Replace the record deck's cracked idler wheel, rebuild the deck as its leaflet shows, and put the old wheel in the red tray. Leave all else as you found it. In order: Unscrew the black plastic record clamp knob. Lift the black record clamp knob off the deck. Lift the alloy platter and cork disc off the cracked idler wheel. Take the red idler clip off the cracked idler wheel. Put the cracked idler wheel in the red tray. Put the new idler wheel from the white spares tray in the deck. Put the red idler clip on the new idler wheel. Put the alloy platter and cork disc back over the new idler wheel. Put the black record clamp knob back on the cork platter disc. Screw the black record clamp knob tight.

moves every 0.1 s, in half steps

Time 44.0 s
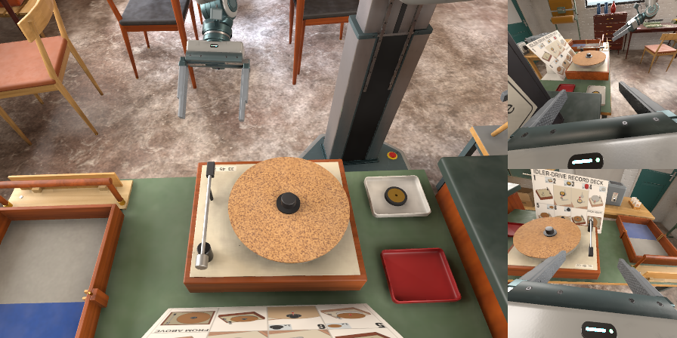C554 R469634384492555417400498508128e448517431 L630623366410541483479494598128e706650441

R501498502 L501498502
B499498500
B497491499
B494482498
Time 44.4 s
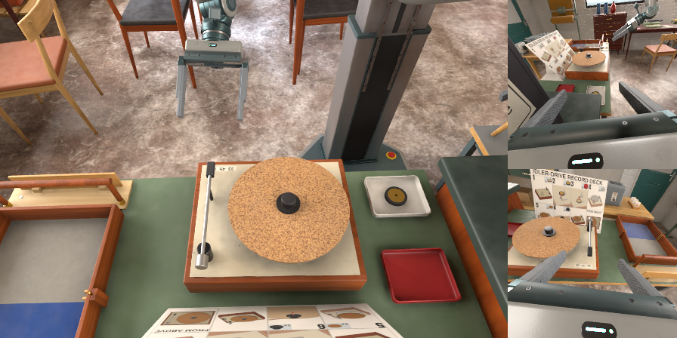C554 R467634384492555417400498508128e447517431 L629624366410541484479494598128e704650441

B491472497
B488464497
L495498504 B485456496
B482449495
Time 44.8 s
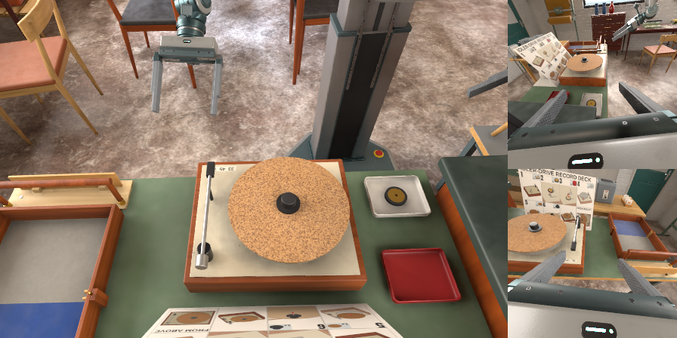C554 R450634390491555417400498509128e432517436 L611623370410541484480494598128e689650444

R500498503 B480443494
B479439494
B478436494
B477433494
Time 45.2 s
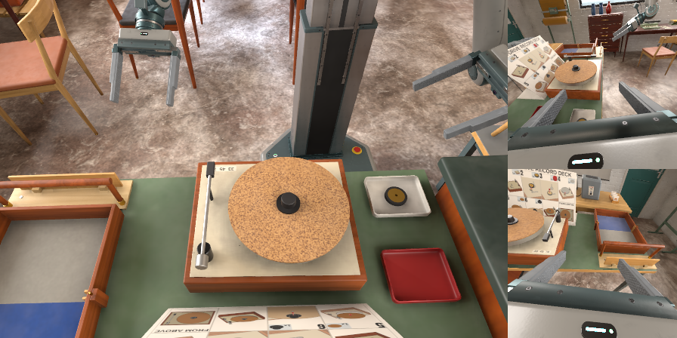C554 R422634400490555417401498511128e406517446 L582623377410541486482494598128e663650449

B477432494
B477432493
B477434493
B478437494
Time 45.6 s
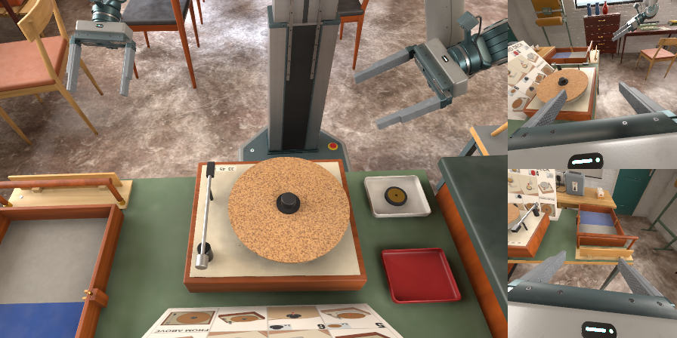C554 R391634411488555417401498513128e376517457 L551623385410541488484494599128e634650455

B480441495
B482446495
B484453495
B486460496
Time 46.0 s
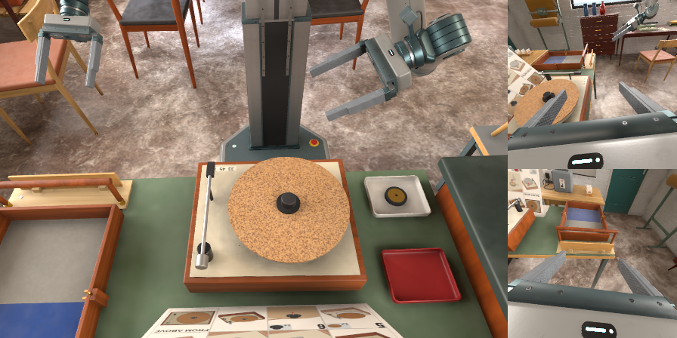C554 R368635419487555417401498514128e353517466 L528623391410542489485494599128e611650461

B489468497
B492477498
B495487498
hold
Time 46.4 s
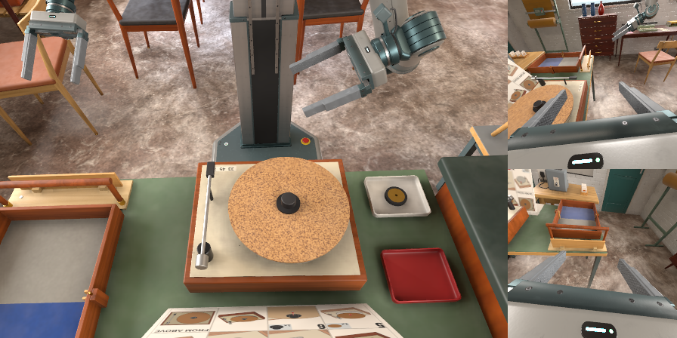C554 R359634423487555418401498515128e342517471 L519623394410542490486494599128e600650464

hold
hold
L500498503
hold
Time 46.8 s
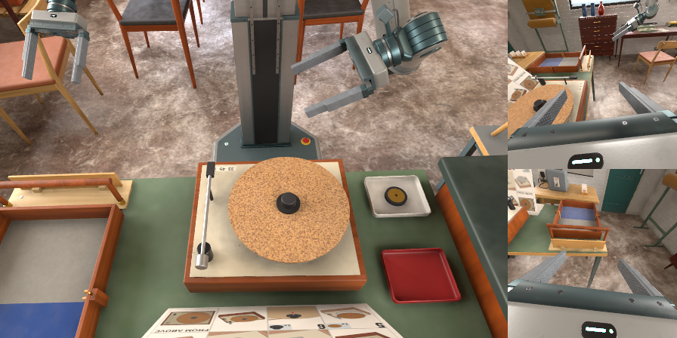C554 R360634423486555418401498515128e342517471 L520624394410541490486494599128e600650464

hold
hold
hold
R524490482498496494460 L501502482488494494500
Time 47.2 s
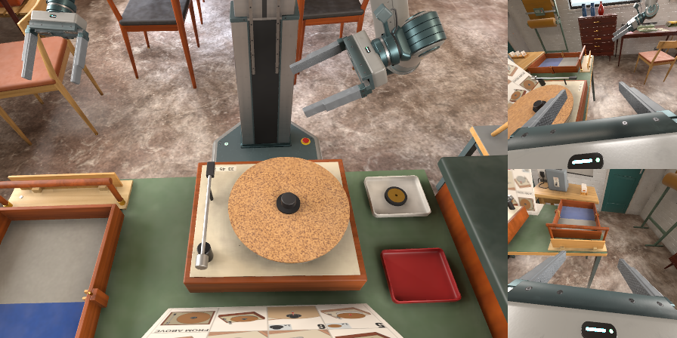C554 R360634423487555418401498515128e342517471 L519623394410541489486494599128e600650464

R546482458495490486460 L497506462476488485500
R576474431492484479460 L492508446464484479500
R594466412488478474460 L492508439460482477500
R607462402487476470468 L494508435459482476500
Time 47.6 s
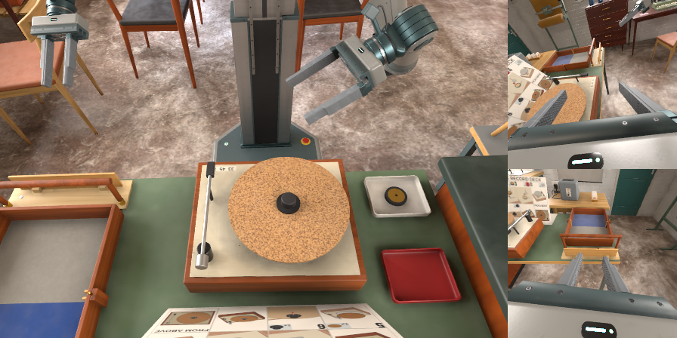C554 R371631412500552415401510506044e342516471 L518625386416547474478514597128e598650462

R613458397486474468500 L495508436459480476500
R615458396486474468500 L498506437459480476500
R615458396485474466500e486536505 L497506440459480476500
R614458399485474466500e484552502 L501502442459480476500
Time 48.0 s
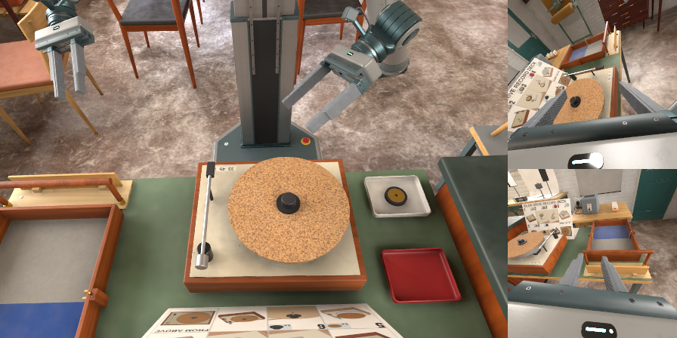C554 R389625395520544412404527492044e341519473 L517626375426550455472538588128e594651461

R614456399486474465500 L508500447459482476500
R613454400486474465500 L514498455458486474500
R611450401486474465500 L517496462458494471500
R607446407486472468500 L520494470458498471500
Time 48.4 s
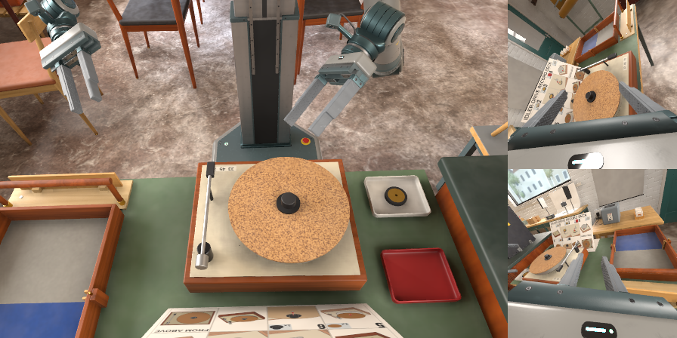C554 R406618379540532414413544476044e338530474 L518626368437548439474561575128e592652462

R602440413487472470500 L522492473458502471500
R599430418492472476500 L525490476458502471500
R594424425498472484500 L526490478461504472500
R576428441500476490500 L524490485468502477500
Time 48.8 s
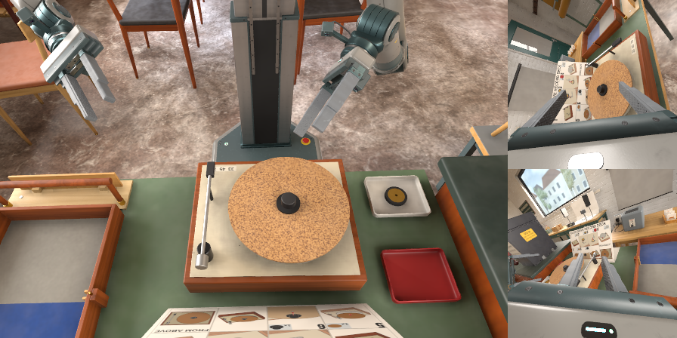C554 R421608365556523420424553462044e336548475 L522625363444543430486579560128e596651464

R557442460502482493500 L519494488477502482500
R541454474502486496500 L514494495483502488500
R533462480500490497500 L510494497486502491500
R530464483500490497500 L510496497487500492500
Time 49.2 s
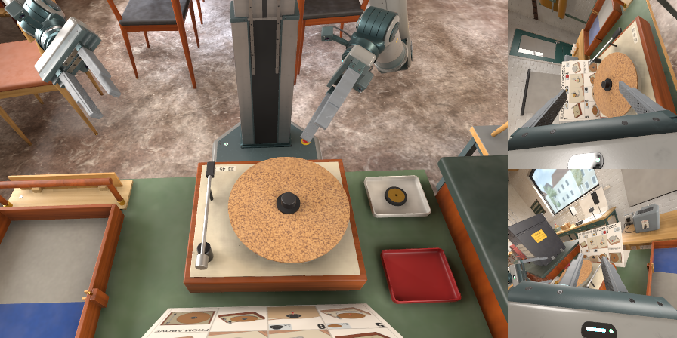C554 R428601360562522425429555457044e336557474 L524624362446540426493586551128e598651466

R530466483500490497500 L510496497487500492500
R530466483502490496500e503522478 L512496496488500491500
R529466486503490498500e504512472 L510494497487502490500
R529468486503490498500e504508472 L510494497487502490500
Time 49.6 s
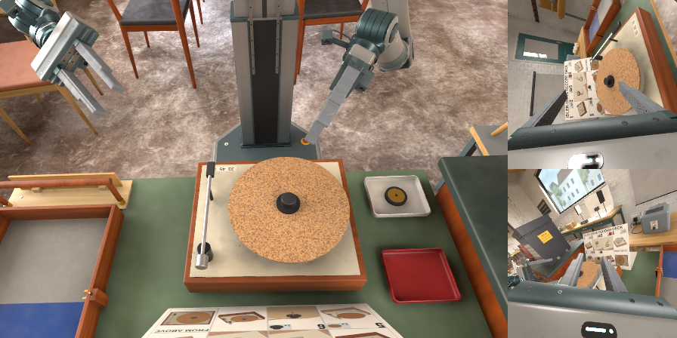C554 R432596358567521429432557453044e337561472 L525624361448538424498589545128e600650467

R529468486503488498500e502508473 L510494497488500491500
R528470487503488498500e504514475 L510494497488500491500
R527470490503488498500e507518472 L509496498488500491500
R527470490503490498500e508522471 L510496500487502492500
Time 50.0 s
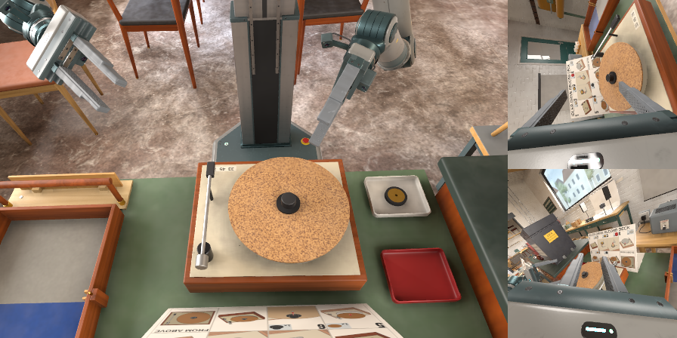C554 R436591355572522434436559450044e338562468 L527623360449535421503592539128e601650468

R534468489508486501500 L513494498482502489500
R546466491519480506500 L522492496474502482500
R555470494530474510500 L526490495468504474500
R556476498537472512500 L526490495466508468500
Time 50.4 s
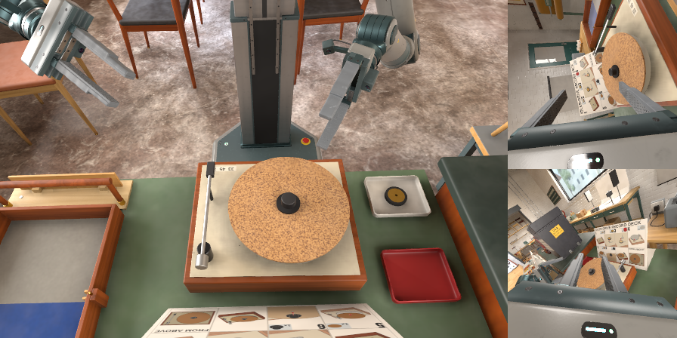C554 R443587353578530445440563450044e339566460 L529622360451529418513596526128e605649471

R556488505539474516500 L528490497465510464500
R553498510540476517500 L527490500465512464500
R549508516540478520500 L525490504467512462500
R550516520538478521500 L526490505468512464500
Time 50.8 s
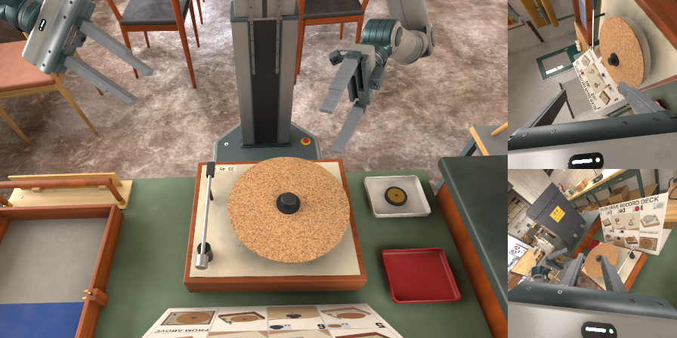C554 R451587355580548464441568457044e344569446 L533621359452524416534594507128e614645473

R550520523540478523500 L526490505468510464500
R551524522540478523500 L525492506468512464500
R552524519539480526500 L525492506467512462500
R553524518537484530500 L524490509467512462500
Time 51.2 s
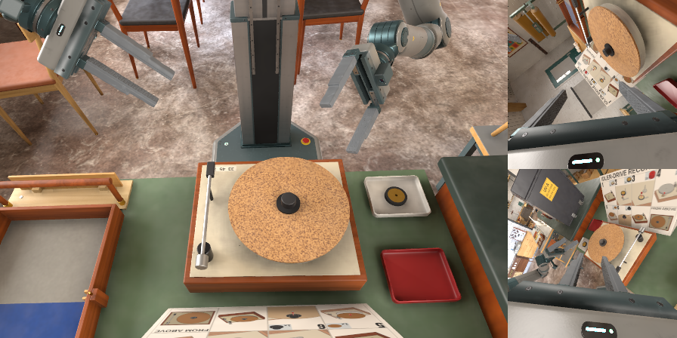C554 R459591357576563486437569464044e352570431 L537620360451519415552584488128e623639474

R552522516535486534500 L524490509467512462500
R554522515534488535500 L524490512468512464500e556456508
R554522512534490535500 L521490512468512464500e555454506
R556520508532492536500 L521490512468512464500e552456506
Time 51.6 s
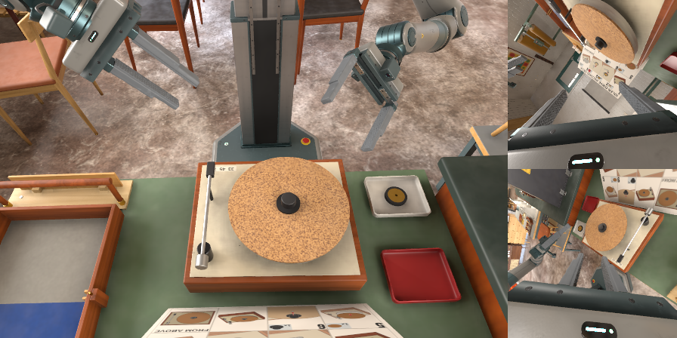C554 R467595359564577504427562473044e363567414 L541618361448514415567568471128e632633476

R558518501529496538500 L520492513467512462500e549456506
R562514496526502541500 L518492514468514464500e550454503
R567512490521508544500 L516490515468514464500e548452501
R568510484519512546500e617434409 L516490515468516464500e547450500
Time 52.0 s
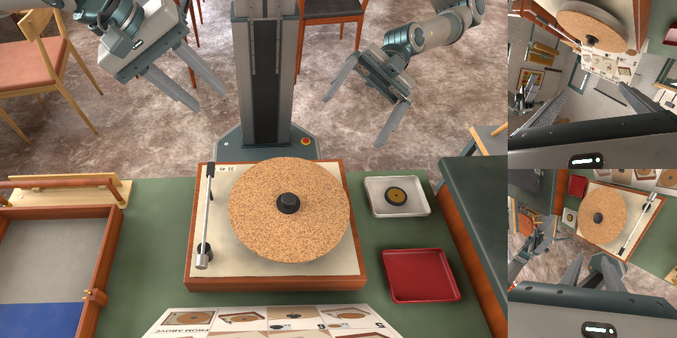C554 R477597358546588516414548482044e378562398 L544617363445510417576547455128e640625477

R573506478515512546500 L515490516468516464500e544450499
R580502470509512546500 L513492518468516464500e543450498
R589498458498510544500 L513490518468514464500e540450497
R599494445486508541500 L513490518468514464500
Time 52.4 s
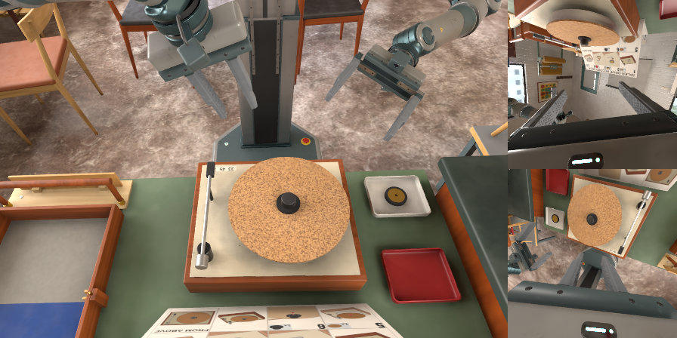C554 R490598353524595518404526489044e400551385 L546616365440507421579522442128e647618478

R606488438476506538500 L512490519468516464500
R606486435472504536500 L510492520468516464500
R592486443473504530500 L509492518468516464500
R569488456480502523500 L509490518468516464500
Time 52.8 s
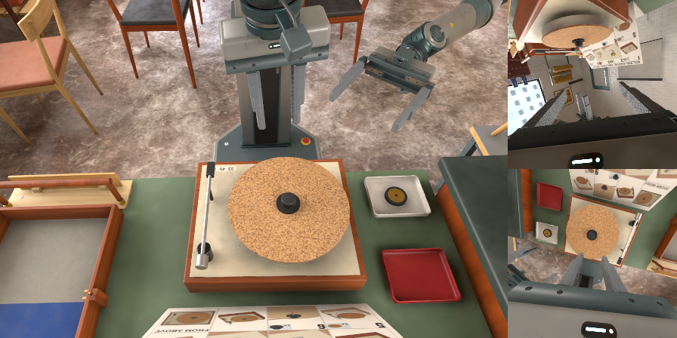C554 R507597343505600505401505490044e426542378 L548615368434506425575496434128e653610478

R541492472485502514500 L506492515474512469500
hold
R504498495 L498496507
L496496505498502497500
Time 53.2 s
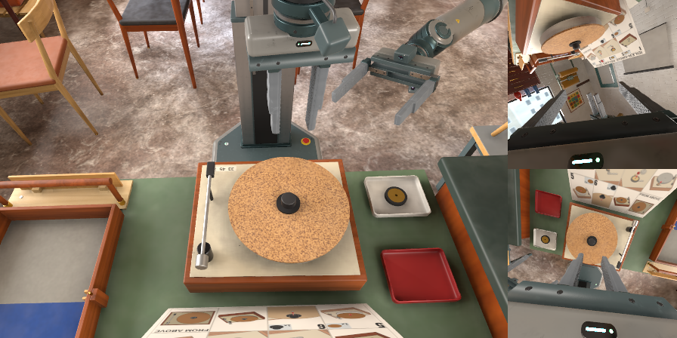C554 R511596340500600501400500490044e434539377 L549614369432507427571482432128e656605477

hold
L500498503
hold
hold
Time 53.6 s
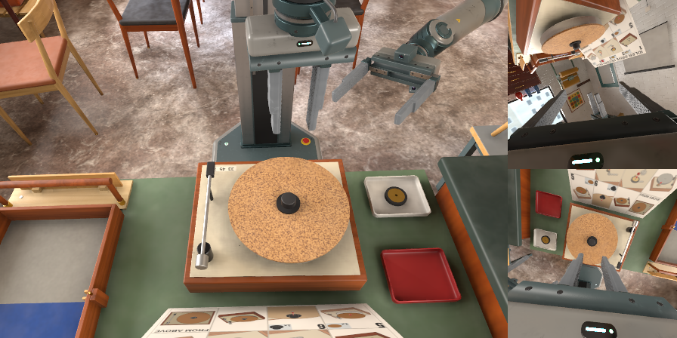C554 R511596340500600500400500490044e435539377 L549614369431507427571481432128e656604477

R495496504 L497498502
L495496504
hold
hold
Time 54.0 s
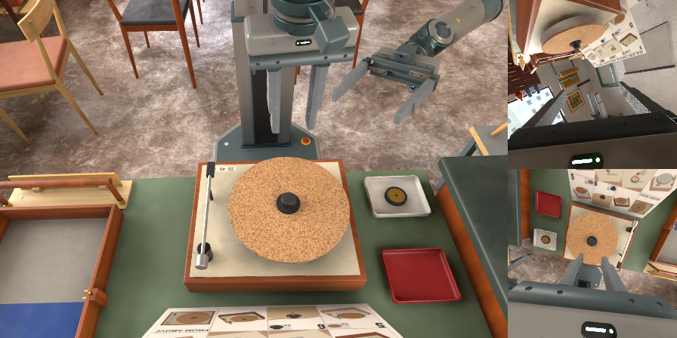C554 R511596340500600500400500490044e434539377 L549614369432507427571481432128e656604477

R498498504
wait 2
R498498501 L500496507489504488500
R500496500498502501500 L504494512479510478500
R500496500498514501500 L506492518470514470500
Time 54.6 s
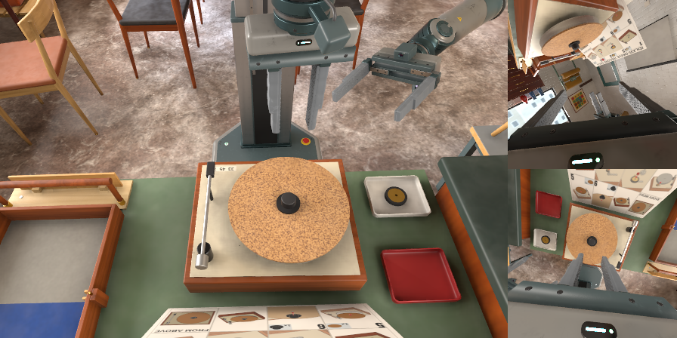C554 R511596340500600500400500491044e434539377 L549614370430507429567472431128e657603477

R501496502498530501500 L506492521468518467500
R500498503500542500500 L506490521466518468500
R497498502500548500500 L504490522466520468500
R497498502500548500500 L504490522464520469500
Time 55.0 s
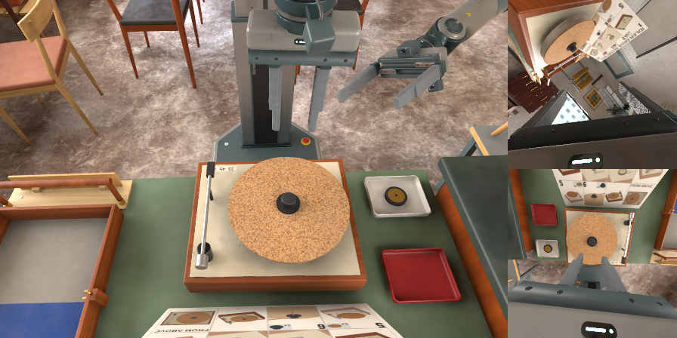C554 R511596340500600500401500513044e435538377 L550613373424507435553449432128e660597477

R497498502500550500500 L504490522464520469500
R500498503500550500500 L504490522464520469500
R500498503500550500500 L504490522466520468500
R498498504500548500500 L502492523466520468500
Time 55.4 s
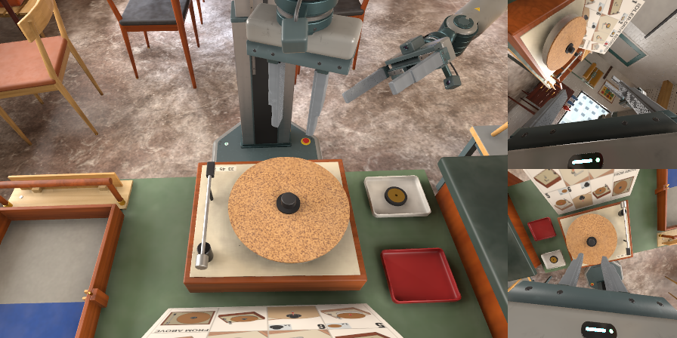C554 R511596340500600500408500539044e435538377 L551611376419509442535429440128e662593478

R497498502500548500500 L502492523466520468500
R497498502500548500500 L502492523466520468500
R497498502500550500500 L501492522464522469500
R497498502500550500500 L503492520464522469500
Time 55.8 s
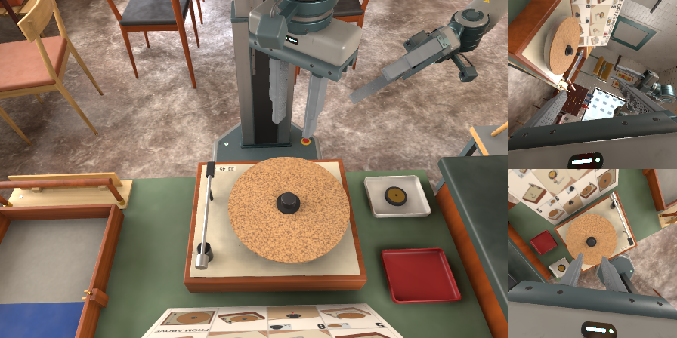C554 R511596340500600500422499563044e435537377 L552610380415513450515414452128e664587477

R497500502499548498500 L503492518464522469500
R497498502499534498500 L505492516466520471500
L504494515466520471500
R497498502 L504494515466522471500
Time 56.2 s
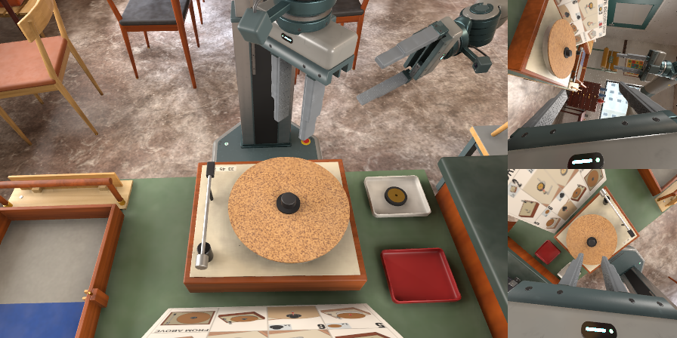C554 R511596340500600500435500576044e435537377 L553609382412518457495405469128e665583476

L504494512466522471500
L506496511466524471500
L504496509466524471500
L504496509466524471500
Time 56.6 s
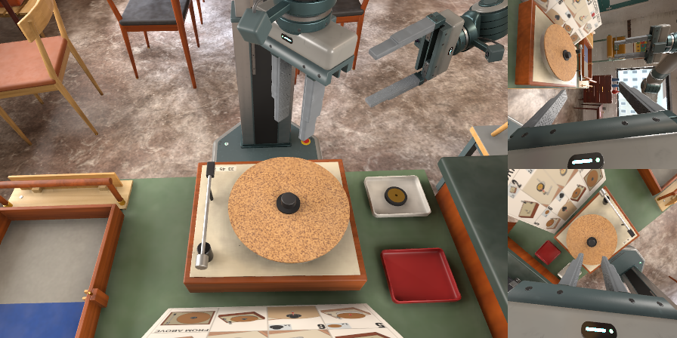C554 R511596340500600500435500576044e435537377 L554609383410525464477403489128e666580474

L504494509466522471500
L504494509464522472500
L503494508464522472500
L505494506464524472500
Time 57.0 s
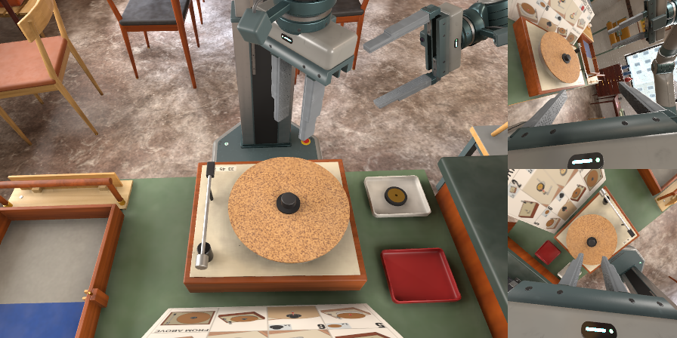C554 R511596340500600500435500576044e435537377 L555608384411533469462408512128e666578472

L505496504466524471500
L504494502466522471500
L504492499464522469500
L503486490464518469500
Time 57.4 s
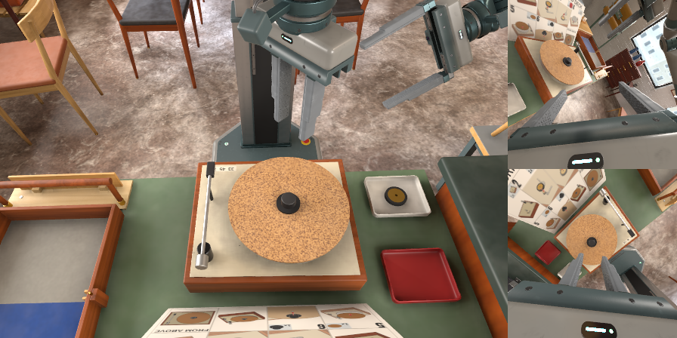C554 R511596340500600500435500576044e435537377 L556608384413542473451420534128e666577470

L503478478462514469500
L501470464462510469500
L501464454462508469500
L500460447462506469500
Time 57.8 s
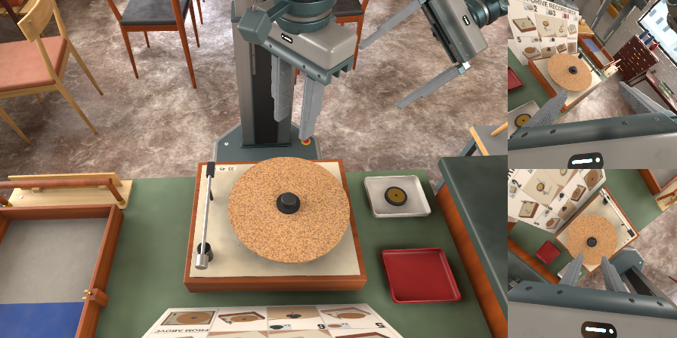C554 R511596340500600500435500576044e435537377 L556603378420550469441439553128e665577465

L501458444460504470500
L500456443460504470500
L501456444459504468500
L500456443459506468500
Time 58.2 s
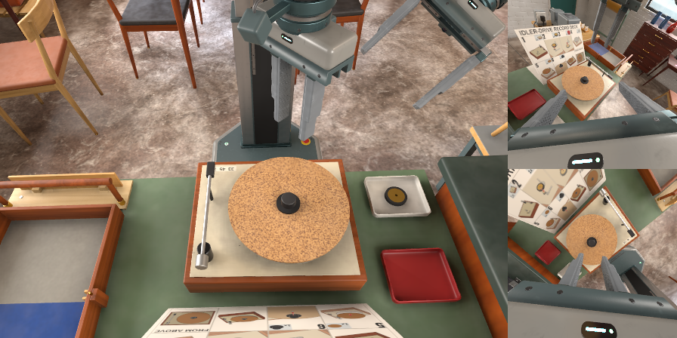C554 R511596340500600500435500576044e435537377 L557597369428556459434463565128e663579457

L501456444460506467500
L498456444462506469500
L500456447463504470500
L500464457469504476500
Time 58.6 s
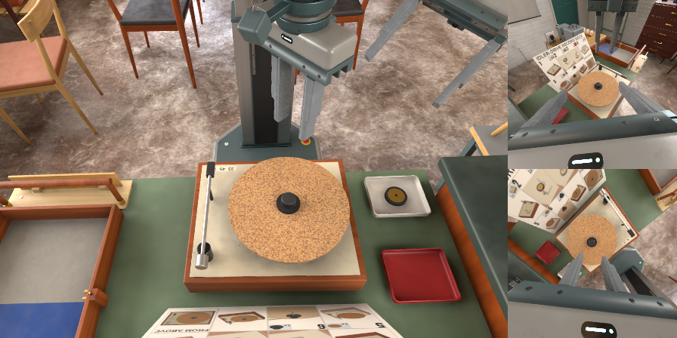C554 R511596340500600500435500576044e435537377 L557590360436558449432489573128e660580449

L499472468477502482500
L498482481484502489500
L498488491
hold
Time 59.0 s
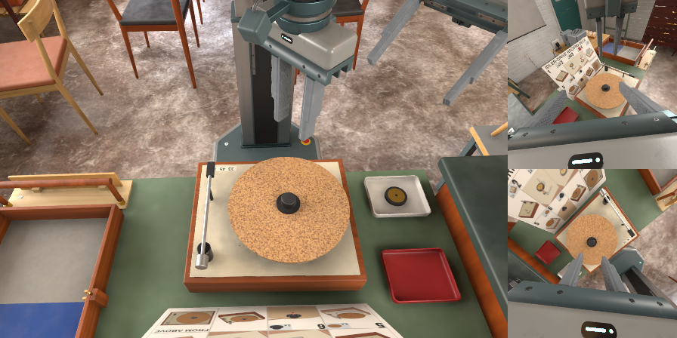C554 R511596340500600500435500576044e435537377 L557588356439557445433499574128e658580445

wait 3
L497498502
L495498504
hold
hold
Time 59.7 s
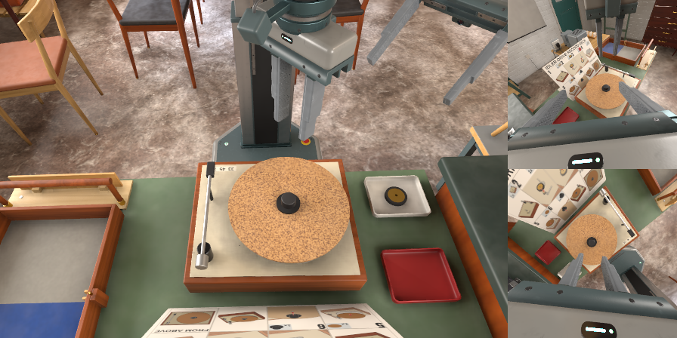C554 R511596340500600500435500576044e435537377 L557588356439557445433499574128e658580445

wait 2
R498504504 L497502502
R498514504e507516500 L497514502e496522495
R497530502e507532500 L497530502e496538495
R498544501e507548500 L497544502e496554495
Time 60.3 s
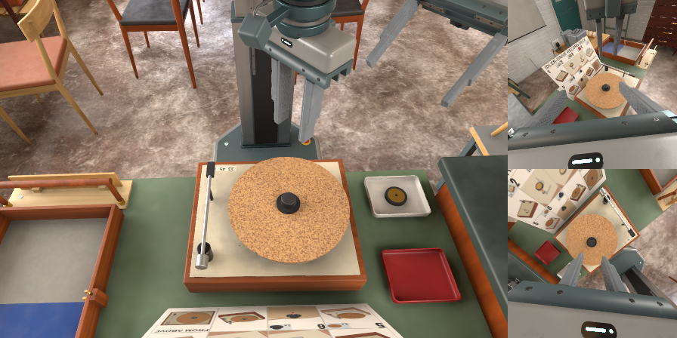C554 R511598340500600500435500576044e435539377 L557590356439557445433499574128e658583445

R498556501e507558500 L498556501e498560497
R498568501e506568498 L498568501e498566501
R497570502e506570498 L497570502e498566501
R497566502e506568498 L497566502e497564500
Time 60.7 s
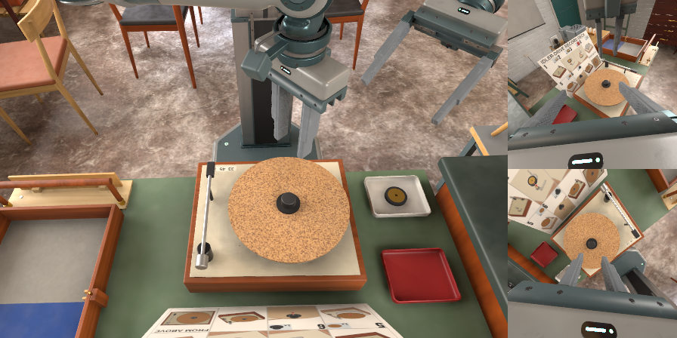C554 R511608340500600500435500576044e435548377 L557600356439557445433499574128e658592445

R498556504e506560498 L497556502e498560497
R498554504500500500500e507558500 L498554504e498558497
R498554504e507558500 L498554504e498560497
R497554502e507560500 L500554503e498560497
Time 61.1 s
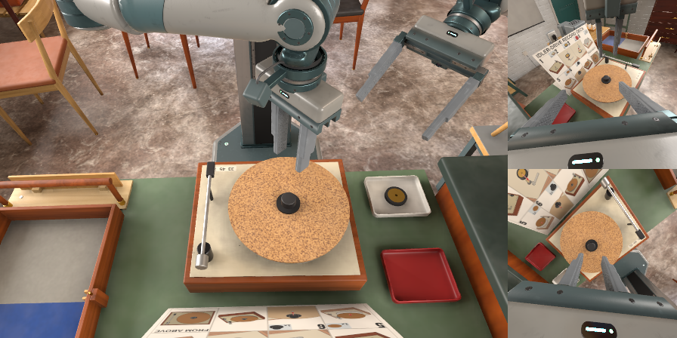C554 R511618340500600500435500576044e435558377 L557610356439557445433499574128e658601445

R498554501e506562498 L498554501e496562495
R498554501e504560499 L498554501e498560497
R497554502e504558499 L497554502e498558497
R497554502e504558499 L497554502e498558497
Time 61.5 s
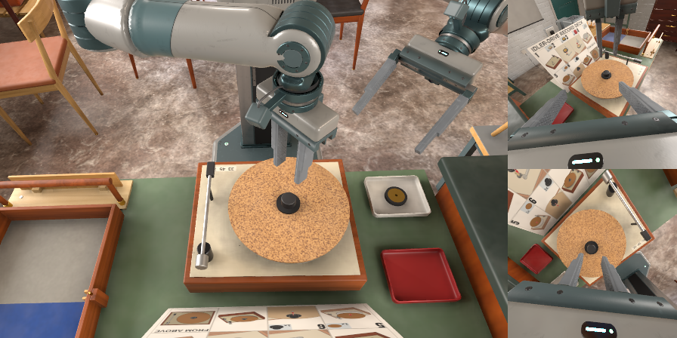C554 R511627340500600500435500576044e435567377 L557619356439557445433499574128e658611445

R497552502e504558499 L497552502e498558497
R498552504e504558499 L497552502e498556497
R500552503e504556499 L498550501e498556497
R500548503e506552501 L498546501e499554496
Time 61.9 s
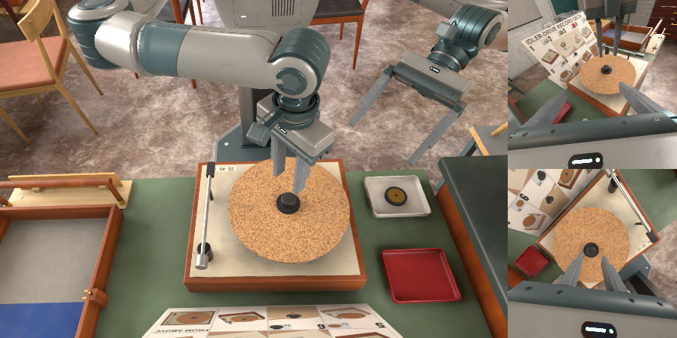C554 R511635340500600500435500576044e435576377 L557627356439557445433499574128e658619445

R498538501e506548501 L500536503e497550492
R497524502 L498524504
R497510502
L497502502499500498500
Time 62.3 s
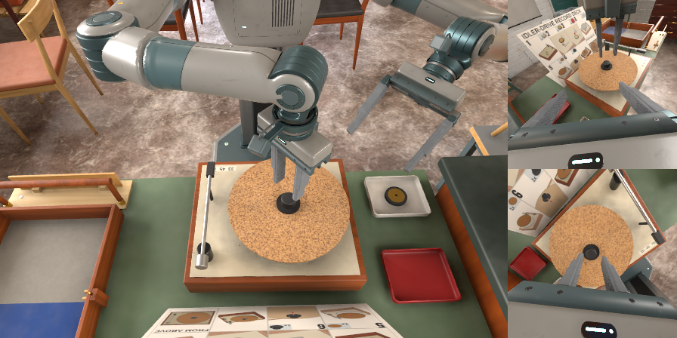C554 R511640340500600500435500576044e435581377 L557632356439557445433499574128e658625445

hold
hold
hold
R498500501500532500500
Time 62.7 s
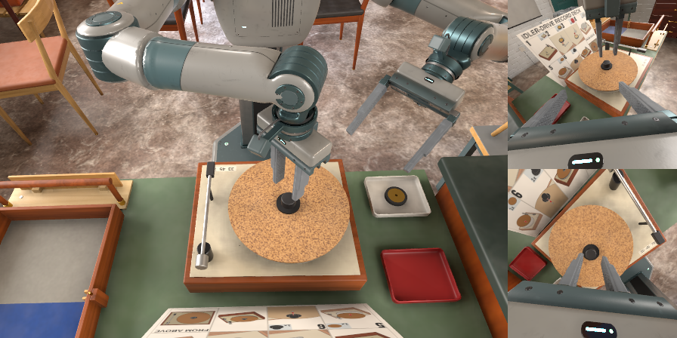C554 R511640340500600500435500576044e435581377 L557632356439557445433500574128e658625444

R498500501500560500500
R498510501500570500500
R500520500500564500500
R502528499500554500500
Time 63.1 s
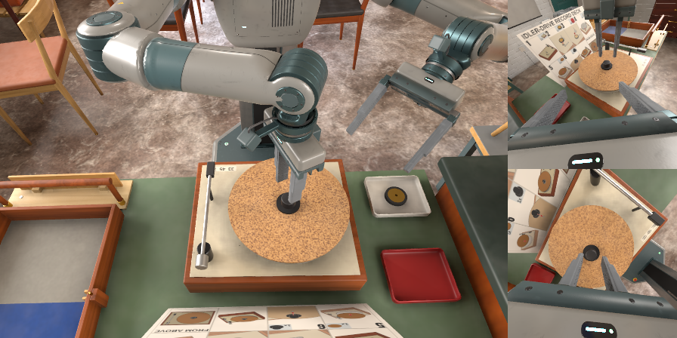C554 R511642340500600500462500592044e435582377 L557632356439557445433500574128e658625444

R502532499500548500500
R502534499500542500500
R500534500500536500500
R500536500500524500500
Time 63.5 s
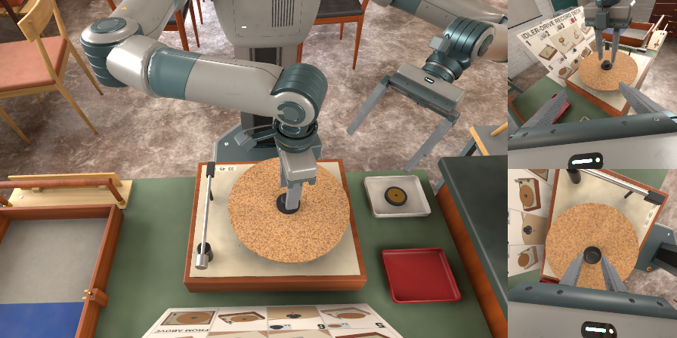C554 R512647339500600500486500599044e436584377 L557632356439557445433500574128e658625444

R498538501
R500534503
R497528502499502498500
R497518502
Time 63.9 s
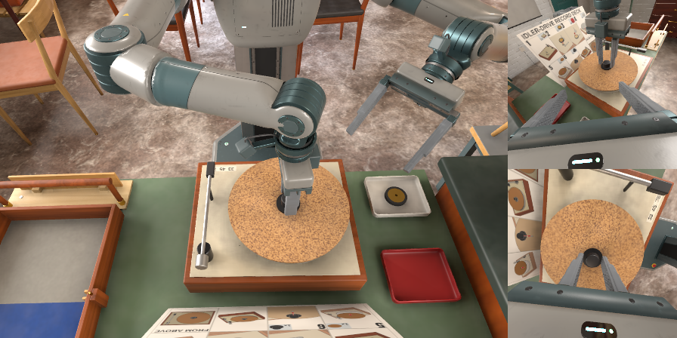C554 R512653339500600500491499600044e435587377 L557632356439557445433500574128e658625444

R497512502
hold
hold
hold
R498506501500500500460
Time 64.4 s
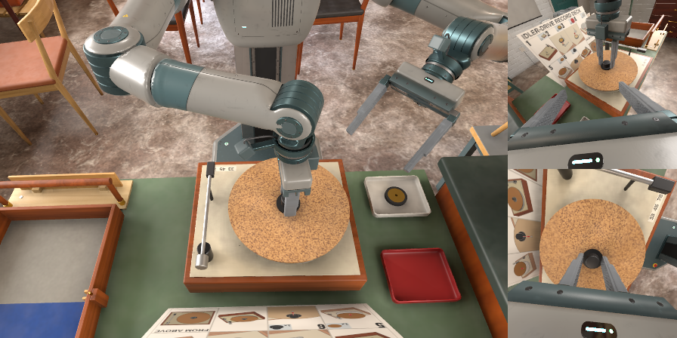C554 R512654339500600500492500600044e435588377 L557632356439557445433500574128e658625444

R498506501500500500460
R498506501500500500460
R498506501500500500490
R498506501500492500490
